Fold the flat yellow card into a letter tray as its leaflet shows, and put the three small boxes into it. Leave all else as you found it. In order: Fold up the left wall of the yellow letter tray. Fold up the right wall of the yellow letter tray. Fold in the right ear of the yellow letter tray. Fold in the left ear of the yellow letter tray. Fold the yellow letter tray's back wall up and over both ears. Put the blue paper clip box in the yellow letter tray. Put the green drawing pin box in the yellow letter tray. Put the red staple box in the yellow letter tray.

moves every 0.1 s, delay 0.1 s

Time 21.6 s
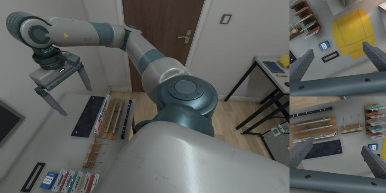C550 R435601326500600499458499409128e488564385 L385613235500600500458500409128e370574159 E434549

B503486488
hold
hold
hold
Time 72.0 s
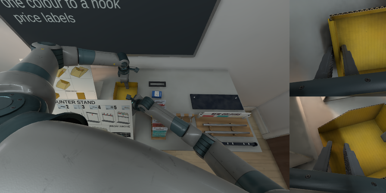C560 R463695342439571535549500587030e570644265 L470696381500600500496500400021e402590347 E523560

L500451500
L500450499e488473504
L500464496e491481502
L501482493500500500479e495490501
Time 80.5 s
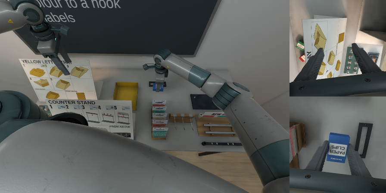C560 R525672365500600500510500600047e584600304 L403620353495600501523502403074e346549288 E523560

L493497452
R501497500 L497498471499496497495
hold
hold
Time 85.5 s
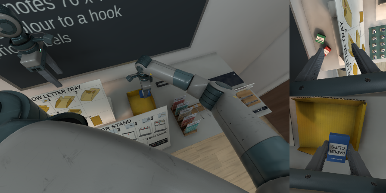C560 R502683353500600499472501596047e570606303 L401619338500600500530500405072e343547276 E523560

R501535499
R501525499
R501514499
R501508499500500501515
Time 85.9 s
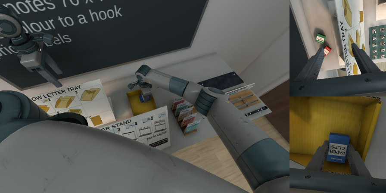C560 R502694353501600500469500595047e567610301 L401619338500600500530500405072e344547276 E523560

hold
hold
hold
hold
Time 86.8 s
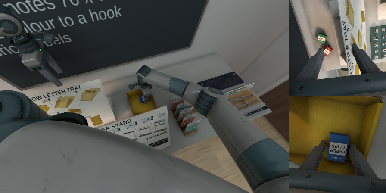C560 R502691353500600500469500595062e570607303 L399622343500600500530500405075e344547280 E523560

R519439504 L481541533
R532443507 L486543523501501501500
R546453511 L490545514502503502500
R556464514 L493546509503505503500
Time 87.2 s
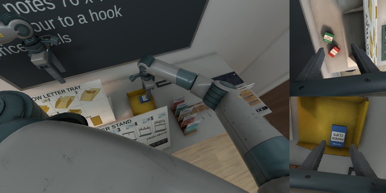C561 R508673355500600500469500595062e580599305 L393635353500600499530499405070e346548286 E523560

R563475515 L495547507503507504500
R566481517 L495547506504510504503
R567484518 L496548505504512505500
R567486518500500500507 L495548505504513506497
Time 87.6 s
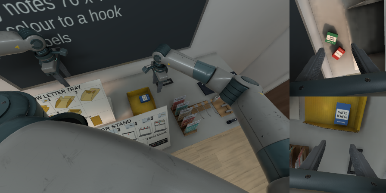C560 R529664361500600500469500595062e593594304 L391651357496600503520503402073e347549292 E523560

R567486518e535487492 L496547506504513506500
R568486518500500499509e532488491 L496546507503513506500
R568486517 L497546508503514506500
R569486518500500499514 L497545508503514507500
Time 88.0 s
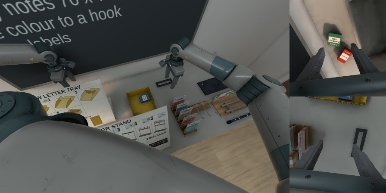C560 R547660366500600500468500595076e604590301 L390664359491599506508507401068e350553299 E523560

R568486518 L497542508503514507500
R565487517 L497539508503513507500
R548489512 L497533507502513507500
L498527506502513506500
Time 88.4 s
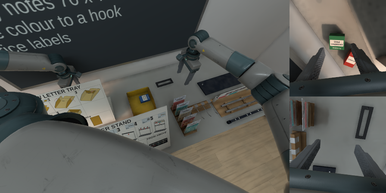C561 R568656372500600500468500595090e612585298 L388678362485598511493510401068e354558307 E523560

R511497501 L499518504502510505500
hold
hold
hold
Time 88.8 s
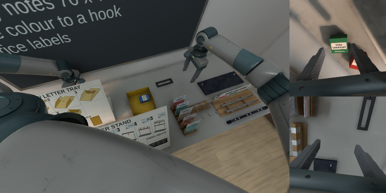C561 R572656373500600500468500595090e613584298 L388684363482597514482510402068e356560310 E523560

L501498499500500500500
hold
hold
L500499499
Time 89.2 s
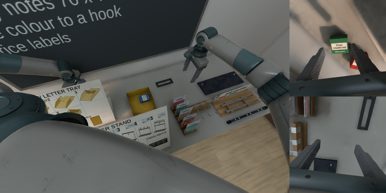C560 R572656373501600500469500595090e613584298 L388684363481597514482510402068e356560310 E523560

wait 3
L500499499
hold
hold
L500509499
L500519499e509508514
L500526499
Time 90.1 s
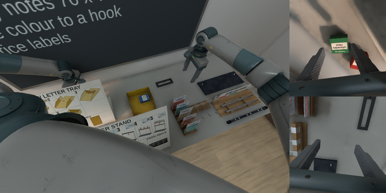C560 R572656373501600500469500595090e613584298 L387685364482597514482510402068e356561311 E523560

L500525500
L501519499
L501513499
L501507498
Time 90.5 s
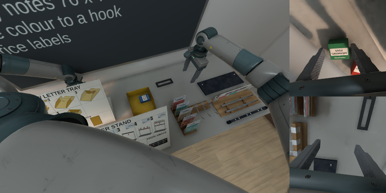C561 R572656373501600500468500595090e613584298 L388693364482597514482510402068e359564315 E523560

hold
hold
L500499499500500500503
hold
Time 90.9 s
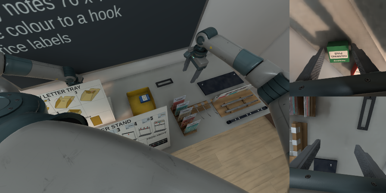C560 R572656373501600500469500595090e613584298 L387695364481597514482510402068e360565315 E523560

L501499499500500500474
hold
hold
hold
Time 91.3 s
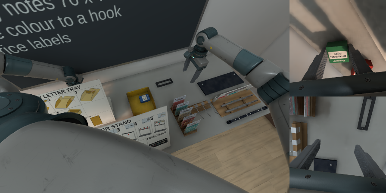C560 R572656373501600500469500595090e613584298 L388695364482597514482510402052e360565316 E523560

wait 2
L500492499500500500490
L503486499
L520480503500497500500
L539478505500495500500
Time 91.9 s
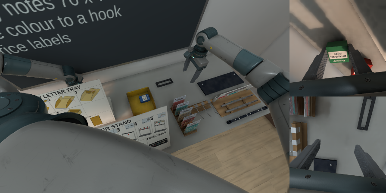C560 R572656373501600500469500595090e613584298 L390691364482597513483510402052e359564315 E523560

L555478509499492500500
L563479511499490500500
L566480512499489500500e529511536
L566481512499489500500e532509538
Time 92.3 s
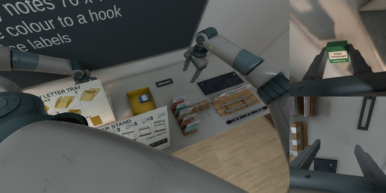C561 R572656373501600500469501595090e613584298 L406686367481598511492509401052e365566322 E523560

L566481512499489499500
L566481512498489499500
L566481510498489500500
L567481507499489500500
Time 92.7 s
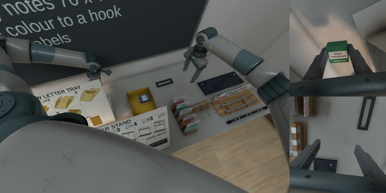C561 R572656373501600500469500595090e613584298 L427680371480598507504508400052e375569334 E523560

L567480500499489500500
L567479494499488500500
L566478487499488500500e545506531
L565478482499489500500e545505529
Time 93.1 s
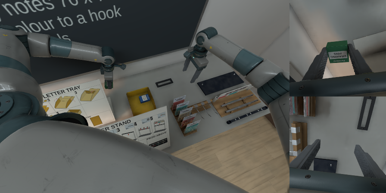C561 R572656373501600500469501595090e613584298 L447675370480598503517507402052e388572343 E523560

L564479478499489501500e547505528
L563479476499489501500e548506526
L563480475499491501500e549507524
L562483473499493500500e551507522
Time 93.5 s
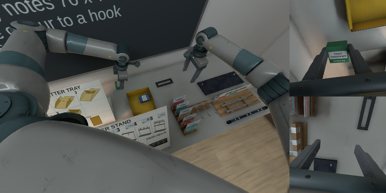C561 R572656373501600500469501595090e613584298 L466668364479598500528506404052e402573351 E523560

L558494469
L552508465
L539527464500499500500
L527542466
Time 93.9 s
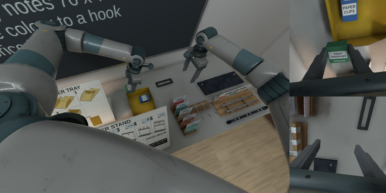C561 R572656373501600500469500595090e612584298 L483669354479598498531505405052e416578356 E523560

L516548472
L509546480
L505533487
hold
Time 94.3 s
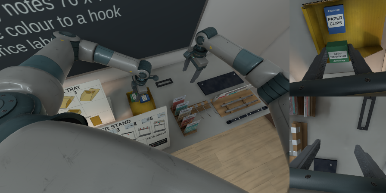C561 R572656373501600500469500595090e612584298 L487684347478598498532505405052e422588355 E523560

hold
hold
hold
hold
L501509499503500501500
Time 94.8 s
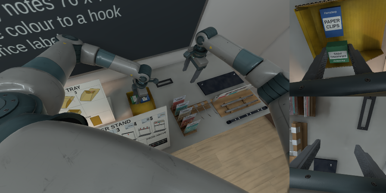C561 R572656373501600500469500595090e612584298 L487686347479598498532505405052e422589354 E523560

L501517499505500502500
L501522499505500502500
L501520500e511510498
L501515499
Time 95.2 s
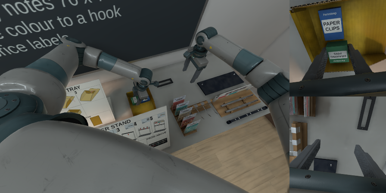C561 R572656373501600500469500595090e612584298 L487691347477597502532510406052e425593353 E523560

L500509499
L500505499
L500502499500500500514
hold
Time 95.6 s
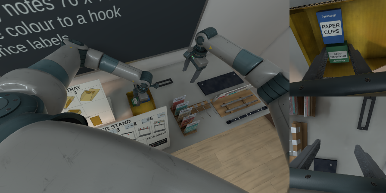C561 R572656373501600500469500595090e612584298 L487694347477597503532510406057e426594353 E523560

hold
hold
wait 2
L500484499
L498469499
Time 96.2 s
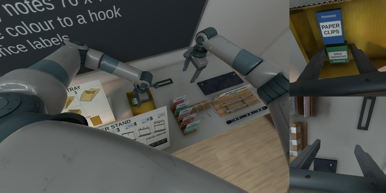C561 R572656373501600500469500595090e612584298 L487694347477597503532510406066e426594353 E523560

L487453501
L474447503
L459455512
L448471520
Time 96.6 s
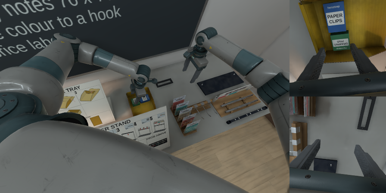C561 R572656373500600500469500595090e612584298 L479678349477597503532510406066e417585354 E523560

L440489529e448474488
L438501535
L437507538
L437510538
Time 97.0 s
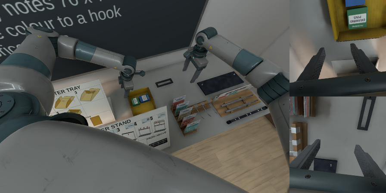C561 R572656373501600500469500595090e613584298 L461678360477597502532510406066e401578350 E523560

L435511537
L433511532501501500504
L430510521500503499500
L428508508499507498497
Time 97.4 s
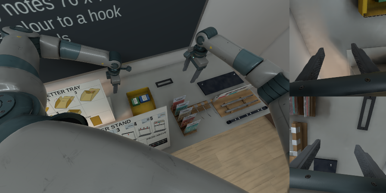C561 R572656373501600500469500595090e613584298 L443681369478597503531510405070e387575342 E523560

L428506494498509498500e453484465
L428504484498511497500e453480462
L429503478498512497500
L429503475498512497500
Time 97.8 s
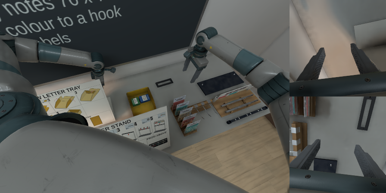C561 R572656373501600500468500595090e613584298 L418684366481598502519506402067e372569331 E523560

L429503474497512497500
L429503473497512497500
L429503473497511497500
L429503474498511497500
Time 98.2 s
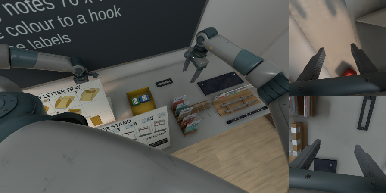C561 R572656373501600500468500595090e613584298 L398685359484599502508503400067e360563316 E523560

L430503475498512497500
L431503476498512497500
L440502479499511497500
L451501482499509497500
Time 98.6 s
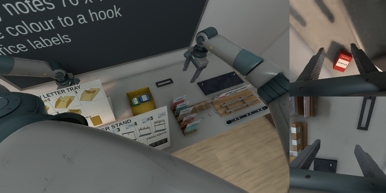C560 R572656373501600500469500595090e613584298 L377686352488599501496501400067e352557304 E523560

L469500488
L483499493500504499500
L494499497500502500500
hold
